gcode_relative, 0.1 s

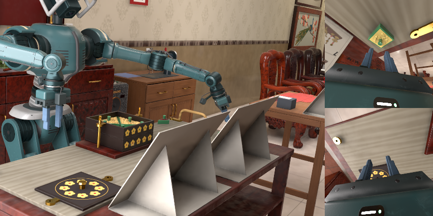R 429 -378 1005, 0 0 -100, 1 100 0, 40. L 663 500 933, 35 26 -90, -61 79 -1, 32. Base. Camera 1483 -1350 1406, -53 82 -22, 83 56 9

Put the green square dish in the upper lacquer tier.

T2 G91 G1 X0.0 Y0.9 Z-6.0 A0.0 B0.0 C0.5 S31.8
